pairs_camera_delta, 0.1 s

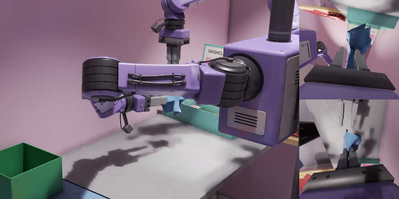R 81 -120 1463, -2 96 29, -82 -18 54, 9. L 32 -2 1435, 79 -8 61, -61 -24 76, 34. Base. Camera 625, 2 -96 -29

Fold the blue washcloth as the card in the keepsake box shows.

R: position x=+0 y=+0 z=+0 grip=-4 | L: position x=+5 y=+1 z=+3 rotation rx=+0.0 ry=-0.2 rz=+0.0 | base forward=+0 left=+0 turn_left=+0.0
